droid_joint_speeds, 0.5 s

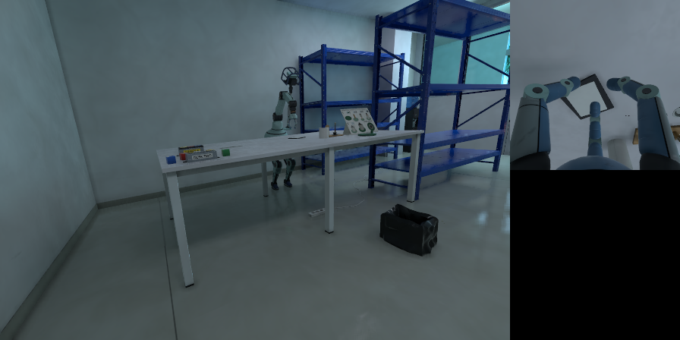R joints 11 33 74 3 62 -72, 562 -106 862, -1 0 -100, 50 87 0, 44, tips 0 -33 146, 25 14 145, -25 14 145. Torso joints 154. Base. Camera 2676 -1340 947, -92 32 -22, 35 94 -7

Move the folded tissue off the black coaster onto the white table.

[0.00, 0.00, 0.00, 0.00, 0.00, 0.00, 0.62, 0.000, -0.014, 0.005, 0.027, 0.016, 0.010, -0.027, 0.016, 0.010, 0.000, 0.055, -0.100, 0.113]
